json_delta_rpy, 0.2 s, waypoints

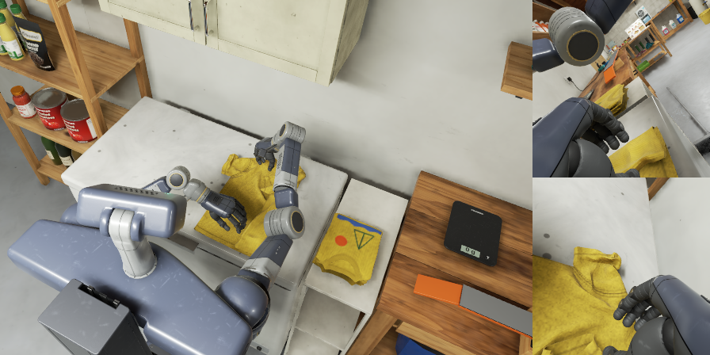R 677 6 77, -4 -9 -100, 39 92 -10, 32, tips 15 23 124, 21 70 125, 4 70 126, -13 70 121, -28 72 109. L 390 -18 68, 1 -46 -89, -3 89 -46, 32, tips 15 -23 124, 21 -70 125, 4 -70 125, -12 -70 122, -27 -72 109. Base. Camera -236 -373 1211, 59 24 -77, 44 -90 5

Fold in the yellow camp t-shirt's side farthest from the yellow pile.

{"right": {"position": {"x": -11.5, "y": -7.3, "z": 13.1}, "rotation": {"roll": 1.4, "pitch": -0.6, "yaw": 1.9}, "thumb": {"thumb_x": -0.1, "thumb_y": -0.1, "thumb_z": -0.2}, "index": {"index_x": 0.0, "index_y": 0.6, "index_z": -0.2}, "middle": {"middle_x": 0.0, "middle_y": 0.1, "middle_z": 0.0}, "ring": {"ring_x": 0.0, "ring_y": 0.1, "ring_z": 0.0}, "little": {"little_x": -0.5, "little_y": -0.5, "little_z": 0.5}}, "left": {"position": {"x": 5.4, "y": 21.0, "z": 14.2}, "rotation": {"roll": 2.3, "pitch": 0.3, "yaw": 3.1}, "thumb": {"thumb_x": 0.1, "thumb_y": 0.7, "thumb_z": -0.2}, "index": {"index_x": 0.1, "index_y": -0.6, "index_z": 0.0}, "middle": {"middle_x": 0.0, "middle_y": 0.1, "middle_z": 0.0}, "ring": {"ring_x": -0.4, "ring_y": 0.6, "ring_z": 0.0}, "little": {"little_x": -0.8, "little_y": 0.6, "little_z": 0.4}}, "base": {"forward": -0.1, "left": 0.0, "turn_left": 0.0}}
